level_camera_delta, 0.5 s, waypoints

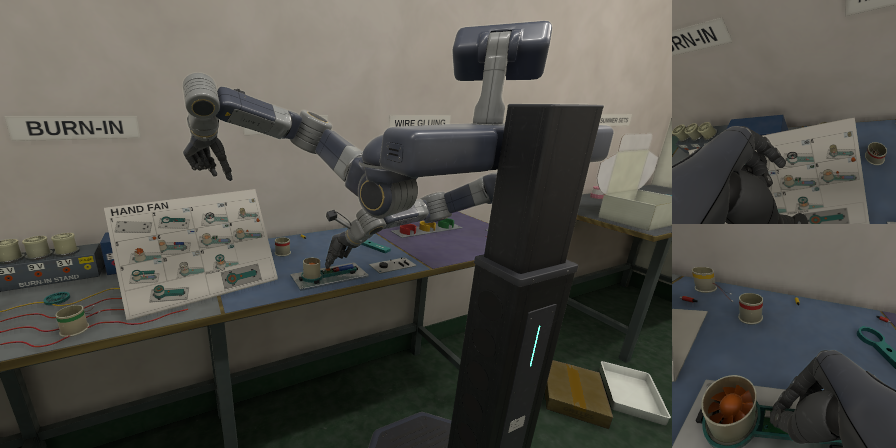R -19 486 1025, -43 90 -6, -16 0 99, 0, tips 16 41 125, 17 51 125, 6 43 70, -10 41 62, -21 40 56. L -298 175 905, 25 93 28, 74 0 -67, 37, tips 15 -11 124, 15 -82 126, 7 -44 74, -10 -40 66, -21 -39 60. Base. Camera 533, 0 32 95, 100 -1 0

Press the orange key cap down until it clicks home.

R500493500500500499500t501513495i503488495m500500495r500500496l501501497 L498501500500500500501t500500500i500500500m500500500r500500500l500500500 B500500500
